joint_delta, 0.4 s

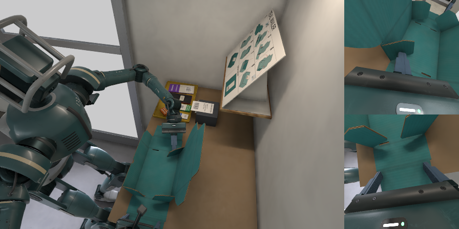R joints 59 71 -66 108 -72 66 -57, 419 -234 818, 4 58 -81, 100 -7 0, 110. L joints 67 51 -77 100 -67 45 -49, 491 81 844, 14 -80 -58, -99 -17 0, 0. Torso joints 281. Base. Camera 565 -461 1637, -10 69 -72, 99 15 0

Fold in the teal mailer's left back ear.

R493498494501487489500499 L493510511500508511489501 B500500500
